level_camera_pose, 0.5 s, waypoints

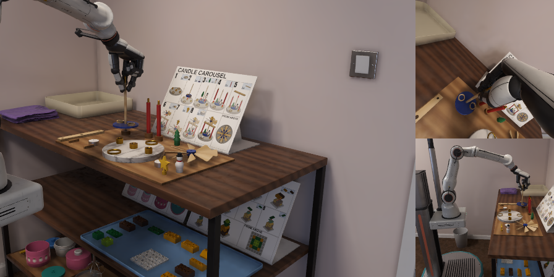R -311 251 1630, 3 100 4, 51 -5 86, 0, tips 21 54 177, 34 72 179, 9 76 178, -14 58 87, -30 57 78. Base. Camera 456, 1 27 96, 100 -3 0
R422563657503600504551495586000t500500500i500500500m500500500r500500500l500500500 B500500500

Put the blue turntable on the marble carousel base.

R430558628503600504553495584000t500504499i499498499m500499499l500500501
